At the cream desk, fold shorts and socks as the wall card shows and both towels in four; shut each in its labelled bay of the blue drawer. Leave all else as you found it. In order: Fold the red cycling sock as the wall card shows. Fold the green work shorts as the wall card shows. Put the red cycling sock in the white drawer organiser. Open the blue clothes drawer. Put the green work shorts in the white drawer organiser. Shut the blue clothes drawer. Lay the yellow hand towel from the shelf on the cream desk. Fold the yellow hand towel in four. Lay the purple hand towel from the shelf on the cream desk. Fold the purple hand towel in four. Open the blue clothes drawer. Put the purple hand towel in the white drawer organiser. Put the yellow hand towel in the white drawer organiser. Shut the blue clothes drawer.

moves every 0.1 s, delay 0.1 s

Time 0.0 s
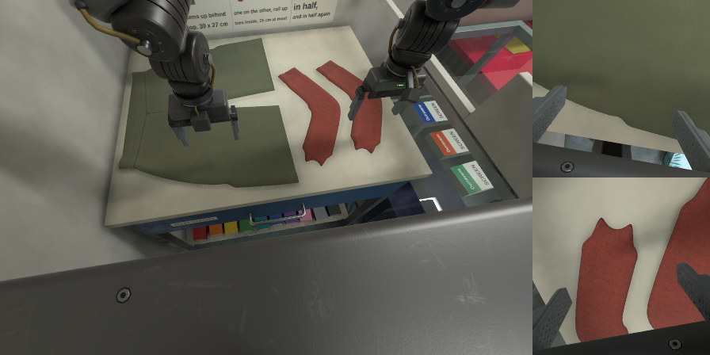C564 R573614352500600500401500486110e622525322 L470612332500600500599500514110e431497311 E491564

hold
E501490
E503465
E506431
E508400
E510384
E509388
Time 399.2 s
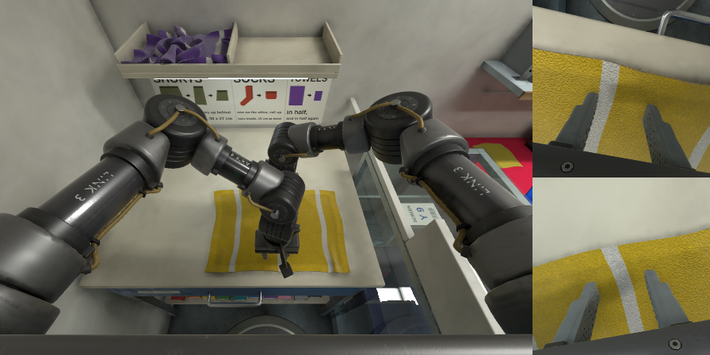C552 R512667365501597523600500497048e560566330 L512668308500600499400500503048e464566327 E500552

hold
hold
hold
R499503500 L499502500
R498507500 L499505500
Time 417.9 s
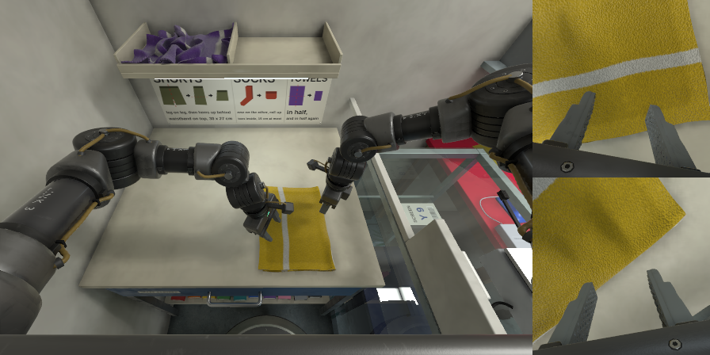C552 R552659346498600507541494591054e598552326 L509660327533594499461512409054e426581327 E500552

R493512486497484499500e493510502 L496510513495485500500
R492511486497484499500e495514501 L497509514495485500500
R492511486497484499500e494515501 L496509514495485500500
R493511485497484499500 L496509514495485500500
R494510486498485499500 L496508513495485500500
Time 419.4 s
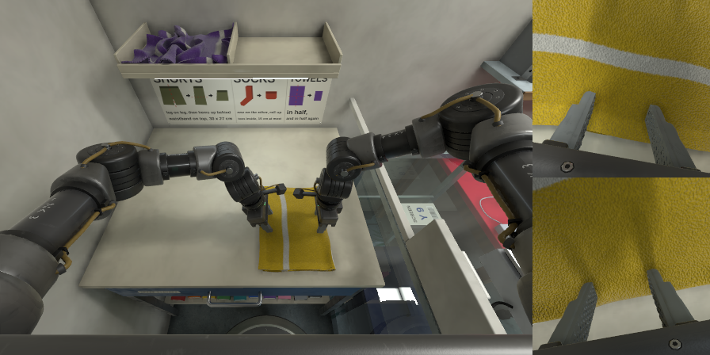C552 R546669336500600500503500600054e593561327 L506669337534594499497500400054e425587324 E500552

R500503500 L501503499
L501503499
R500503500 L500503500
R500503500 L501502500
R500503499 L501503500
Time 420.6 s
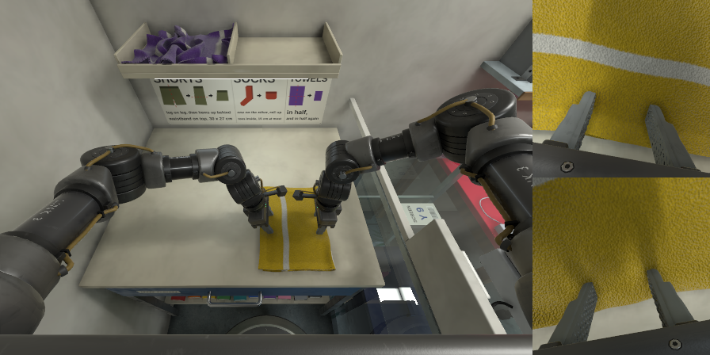C552 R547671336500600501503499600052e593562327 L507670337534594499497500400052e426588324 E500552

R500502500499500500490 L501502500500500500490
R500502500499500500490 L500502500500500500490
R500502500500500500490 L500502500500500500490
R500503500500500500490 L500503500500500500490
R500503500500500500490 L500503500500500500490
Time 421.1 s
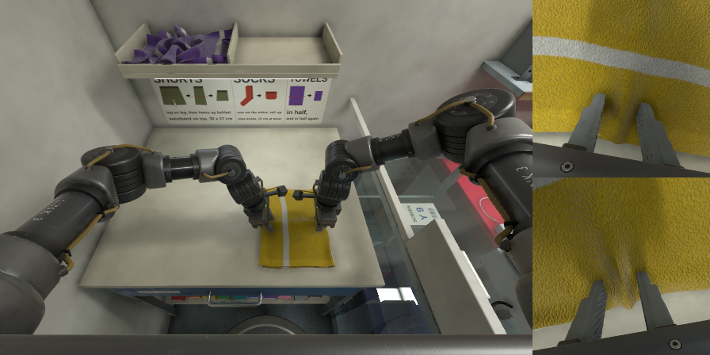C552 R546671336500600500503500600026e593562327 L507670337534594499497501400030e426588324 E500552

R500502500500500500490 L500503500499500500490
R500502500500500500490 L499503500499500500490
R501503501500500500492 L499503500500500500490
R501503501500500500492 L500503500500500500492
R501503500500500500494 L500503500500500501493
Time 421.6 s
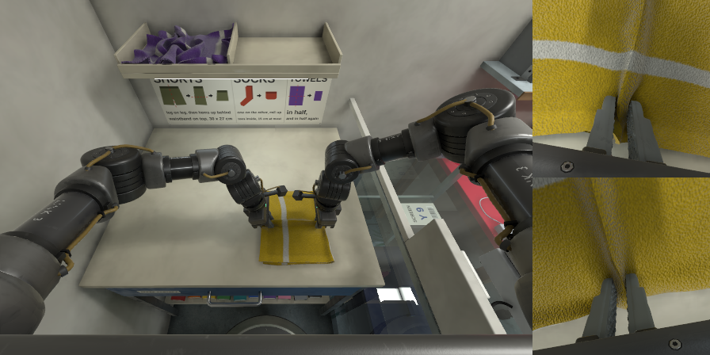C552 R546671336500600500503500600011e593562327 L507670337535594499497501400011e426589324 E500552

R501502500500500500495 L500503500500500501494
R501503500500500500495 L499503500500500500495
R501503501500500500495
hold
hold
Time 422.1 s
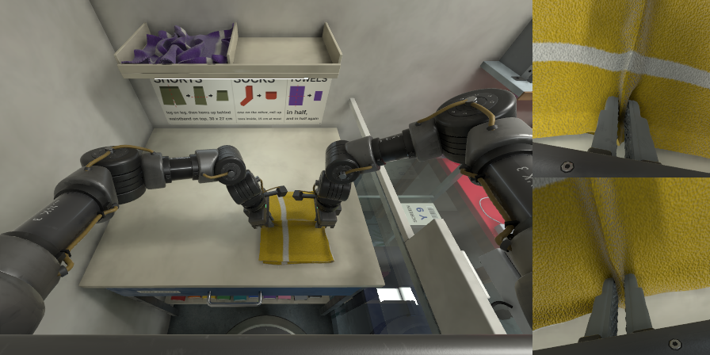C552 R546671336500600501503499600009e593562327 L507670337535594500497501400008e426589324 E500552

L500504500499500501500
R501502500
L499503500
hold
R501503501
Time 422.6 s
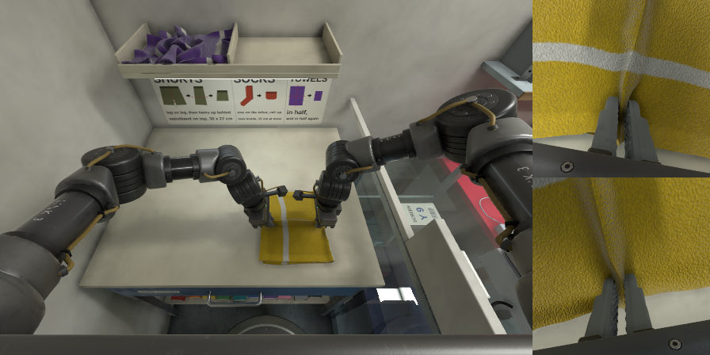C552 R546671336500600501503499600009e593562327 L507670337534594499497500400009e426589324 E500552

hold
hold
L500504500
hold
hold
L499503500
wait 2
R503493501 L502494501
R506484501 L504484502
R508477502 L507477502
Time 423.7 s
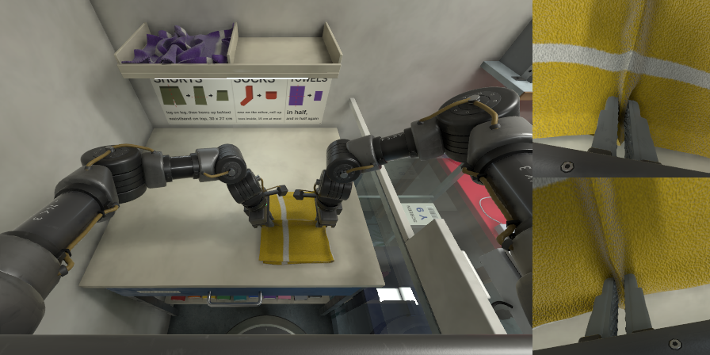C552 R547668336500600501503499600008e595560327 L508668337534594499497500400008e427587325 E500552

R508475501499500499500 L507475501
R508474501 L507475501
R507475501 L507475501
R508476502 L507476502
R510476503 L509476502500499500500
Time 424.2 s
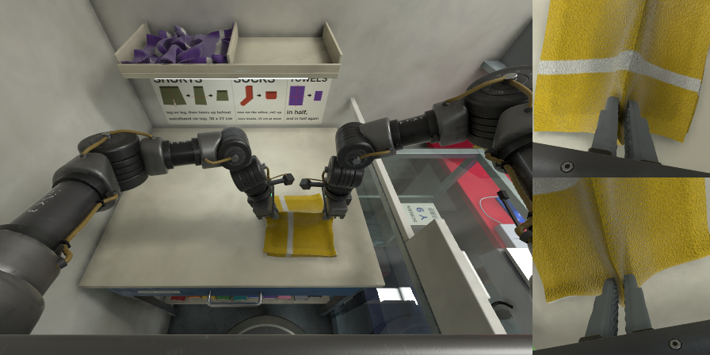C552 R552655337500600500503500600008e599550326 L512654338534594499497500400008e429580327 E500552

R512478502 L511477502
R514478502 L513478502
R515480503 L515480503
R517480503 L516480504
R517481504 L517481504
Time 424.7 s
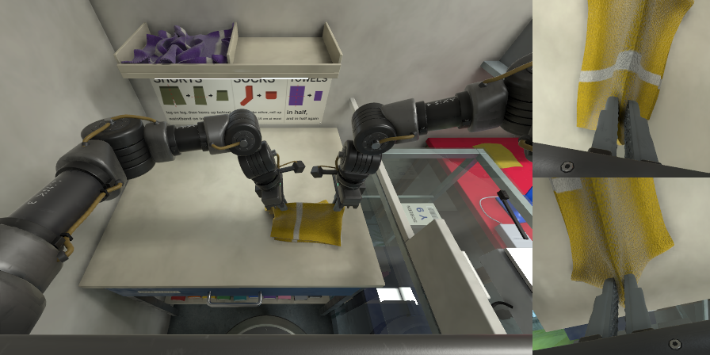C552 R558645338500600500503500600008e606542322 L518645339534594499498500400008e436574330 E500552

R518481504 L517481504
R518482504e514484491 L518482504
R518482504e512483491 L518481504
R518481504 L518481504e519482502
R517482503 L517482504e517479502
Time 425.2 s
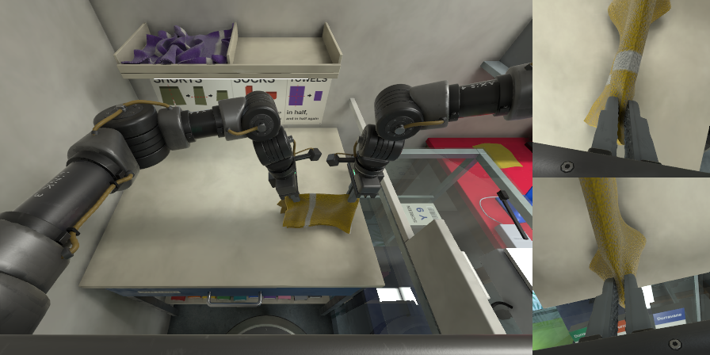C552 R567636340500600500503500600008e613535317 L527636341534594499498500400008e445567331 E500552

R511488502 L510489502e512484502
hold
hold
hold
L499500500
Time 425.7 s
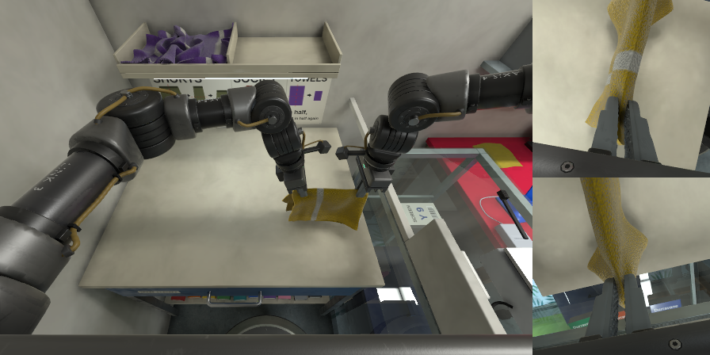C552 R569633341500600500503500600008e616532316 L530633342534594499498500400008e447562331 E500552

hold
hold
hold
hold
hold
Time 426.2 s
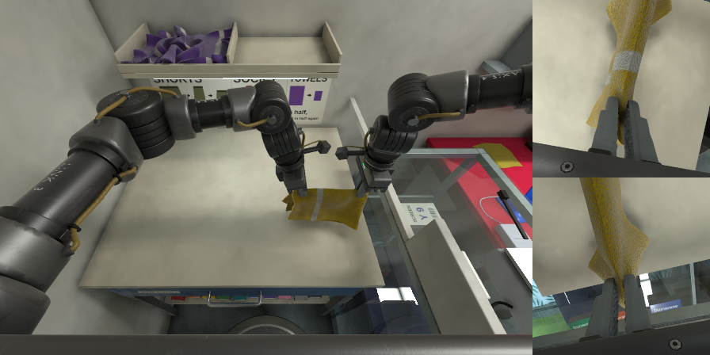C552 R569633341500600500503500600008e615533316 L530633342534594499498500400008e447562331 E500552

hold
hold
hold
hold
hold
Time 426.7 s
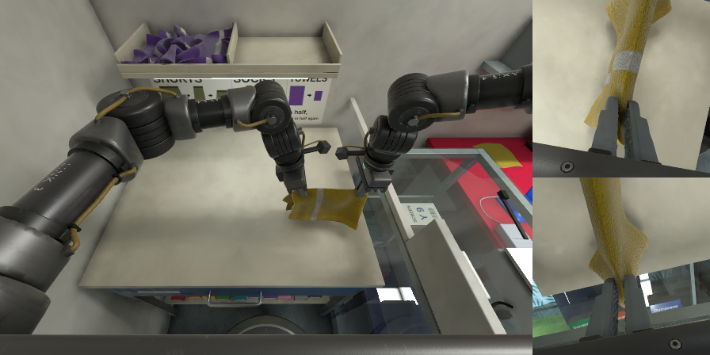C552 R569633341500600500503500600008e615533316 L530633342534594499498500400008e447562331 E500552

hold
hold
hold
hold
hold
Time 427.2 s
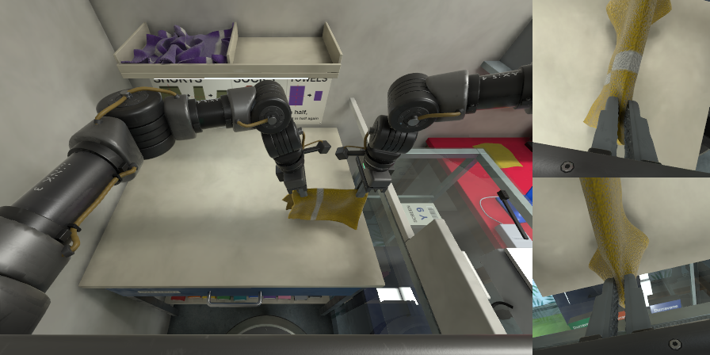C552 R569633341500600500503500600008e615533316 L530633342534594499498500400008e447562331 E500552

hold
hold
hold
hold
hold
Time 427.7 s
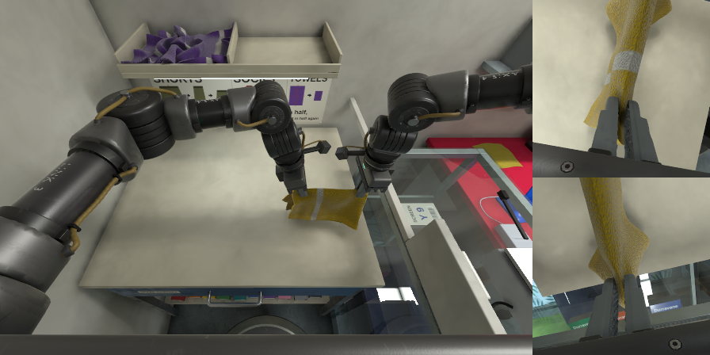C552 R569633341500600500503500600008e615533316 L530633342534594499498500400008e447562331 E500552

hold
hold
hold
hold
hold
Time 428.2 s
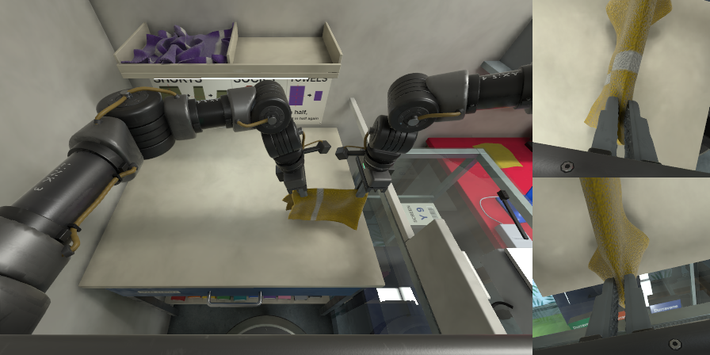C552 R569633341500600500503500600008e615533316 L530633342534594499498500400008e447562331 E500552

hold
hold
hold
hold
hold
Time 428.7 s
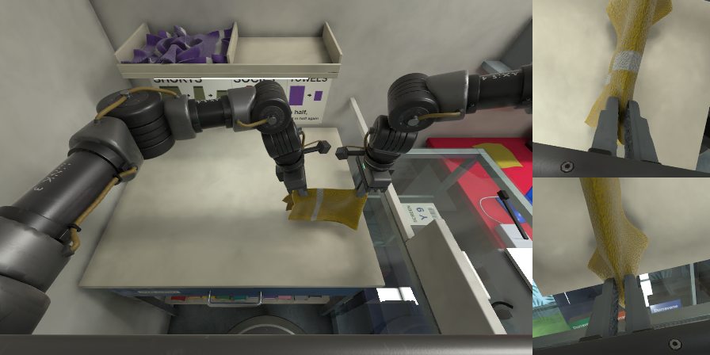C552 R569633341500600500503500600008e615533316 L530633342534594499498500400008e447562331 E500552

hold
hold
hold
hold
hold
hold
